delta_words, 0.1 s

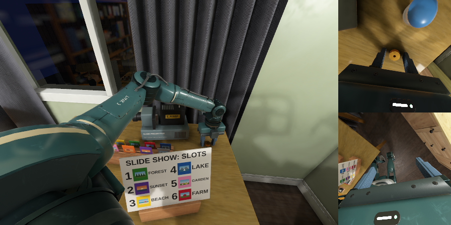R 412 88 -17, 0 100 0, 75 0 -66, 110. L 191 490 447, 0 100 0, 99 0 13, 46. Base. Head 41 34. Camera 503, 0 56 83, 100 0 0

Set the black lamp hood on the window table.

L up 5 B500500500
